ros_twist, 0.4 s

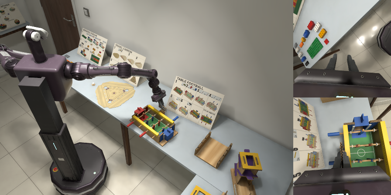R 181 -777 152, -28 -34 -90, -77 64 -1, 5. L 466 199 152, 42 -2 -91, -90 -13 -42, 33. Base. Camera -1117 -816 1446, 73 9 -68, 10 -99 -2

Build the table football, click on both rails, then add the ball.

right_twist: {linear: {x: -0.002, y: 0.000, z: -0.001}, angular: {x: 0.00, y: 0.00, z: 0.00}}
right_gripper: {position: 0.024}
left_twist: {linear: {x: 0.000, y: 0.000, z: 0.000}, angular: {x: 0.00, y: 0.00, z: 0.00}}
left_gripper: {position: 0.033}
cmd_vel: {linear: {x: 0.000, y: 0.000}, angular: {z: 0.000}}
